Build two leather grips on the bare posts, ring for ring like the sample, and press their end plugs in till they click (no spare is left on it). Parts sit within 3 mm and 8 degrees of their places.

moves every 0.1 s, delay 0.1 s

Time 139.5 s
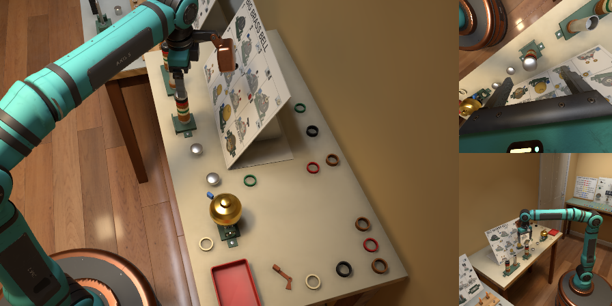C554 R468696448500600501510499599098

R536490431499518500500
R541491434499518499500
R545494437499518499500
R549496439499518499500
R552498441499519500500
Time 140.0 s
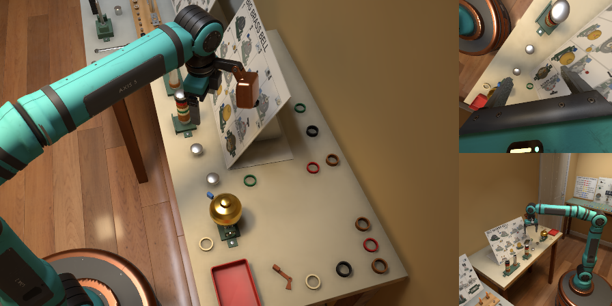C554 R483692422500600501534499594098

R554499443499519500500
R555500444499519500500
R556500444499519499500
R556501445499519499500
R558505448499519499500
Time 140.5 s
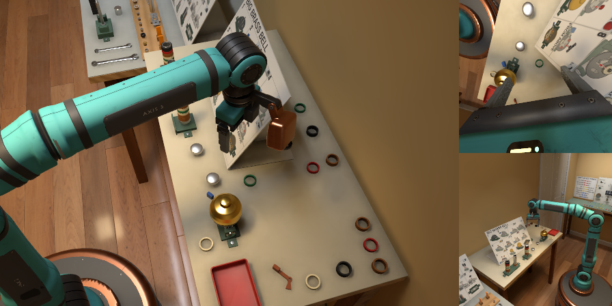C554 R504692399499600501557500582098

R560510451499519500500
R562515456499519500500
R564521462499518500500
R565525467499518499500
R566529471499517499500
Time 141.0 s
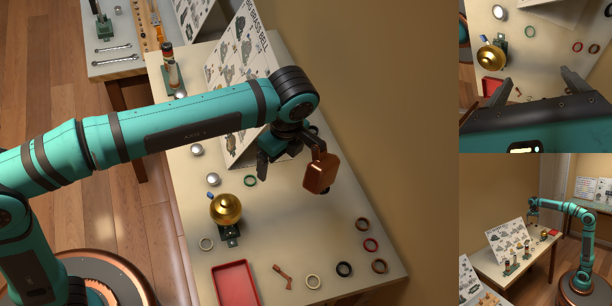C554 R528697381499600501576500565098

R566531473500517499500
R566533475500517499500
R566533476500516499500
R565533476499515499500
R563535476499514500500
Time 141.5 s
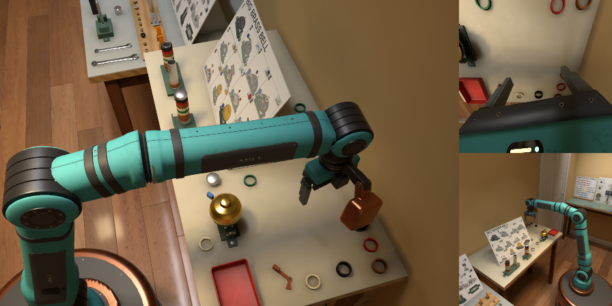C554 R551708372500600501588500547098

R560539478500514500500
R549541481500512500500
R534538487500510499500
R519529493
R507516497
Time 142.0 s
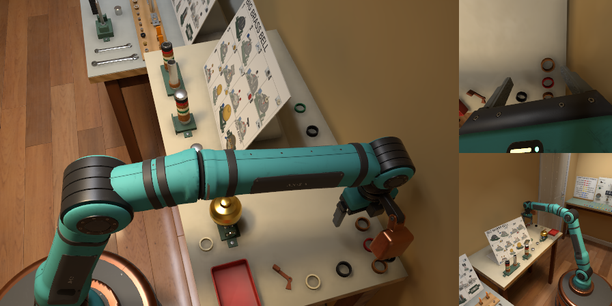C554 R574725363499600501595501530098

hold
hold
R499499500500501500500
hold
hold
R499509501
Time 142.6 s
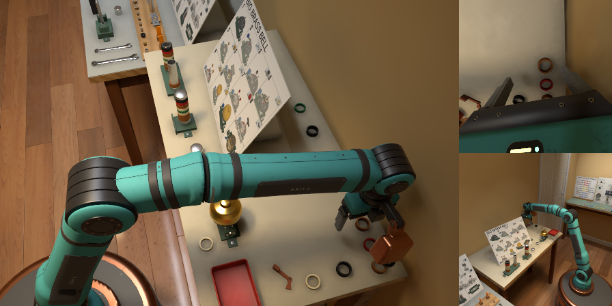C554 R576728362500600501596500528098

R498519501
R498526501
R498526501
R498517500
R499509500
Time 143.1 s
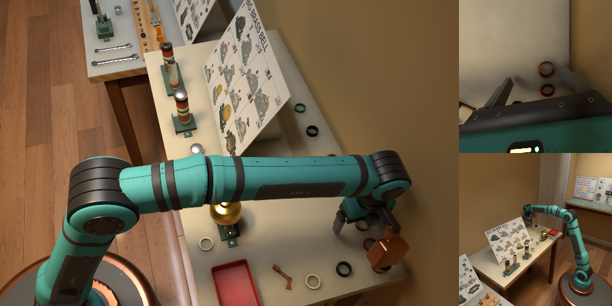C554 R576735362500600501596500528098

R499502500
R499500500500500500460
R499499500500500500460
R499499500500500500460
R499498500500500500460
